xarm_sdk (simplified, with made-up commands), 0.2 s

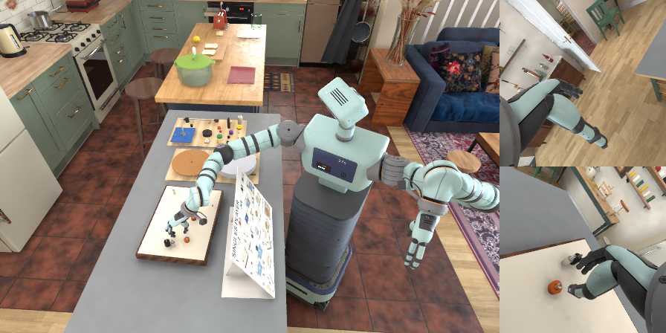R 658 -395 84, -1 -2 -100, 74 -67 1, 30, tips 13 18 105, 20 60 105, 5 61 105. L 496 332 392, 0 0 -100, -98 -20 0, 81, tips 13 10 103, 18 -89 104, 3 -90 105. Base. Camera 1101 218 1089, -62 -40 -68, -55 84 1
right.set_servo_cartesian([658.1, -394.8, 84.4, 179.4, 1.2, 47.8])
right.set_gripper_position(320)
right.move_thumb(12.6, 17.6, 104.5)
right.move_index(20.4, 60.5, 105.3)
right.move_middle(5.3, 60.6, 104.9)
left.set_servo_cartesian([495.8, 332.0, 391.6, 179.9, -0.2, -78.4])
left.set_gripper_position(850)
left.move_thumb(12.7, 10.3, 103.3)
left.move_index(17.8, -89.0, 104.3)
left.move_middle(3.5, -89.5, 105.3)
base.move(0.0, 0.0, 0.0)

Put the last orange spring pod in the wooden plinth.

right.set_servo_cartesian([658.9, -398.8, 84.3, 179.4, 1.3, 48.1])
right.set_gripper_position(324)
right.move_thumb(12.7, 17.9, 104.5)
right.move_index(20.3, 60.4, 105.2)
right.move_middle(5.3, 60.7, 104.9)
